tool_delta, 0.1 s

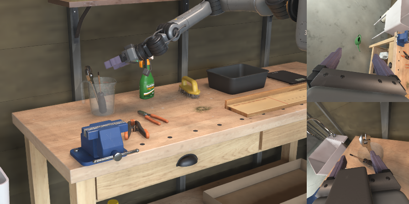R -171 431 1807, -89 42 17, 30 26 92, 74. L 488 290 1031, -56 81 -18, -55 -20 81, 94. Base. Camera 653, 0 31 95, 100 0 0

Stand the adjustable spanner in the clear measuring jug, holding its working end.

R499498499500500500500 L500500500 B500500500
